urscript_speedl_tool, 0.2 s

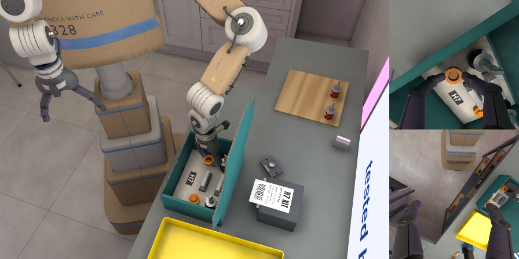R -360 647 553, 0 100 0, 99 0 17, 126, tips 0 -74 146, 0 74 147. L -23 949 580, 1 100 1, 64 0 -77, 29, tips 0 22 146, 0 -24 146. Base. Camera 985, -6 80 60, 100 7 0

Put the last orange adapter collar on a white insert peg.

speedl(in_tool([0.000, 0.000, 0.000, 0.00, 0.00, 0.00]), a=5) # right
rq_move(0) # right
set_thumb([0.000, 0.000, 0.000]) # right
set_index([0.000, 0.000, 0.000]) # right
speedl(in_tool([0.000, -0.002, 0.046, 0.00, 0.00, 0.00]), a=5) # left
rq_move(225) # left
set_thumb([0.000, 0.000, 0.000]) # left
set_index([0.000, 0.000, 0.000]) # left
set_base([0.000, 0.000, 0.00])
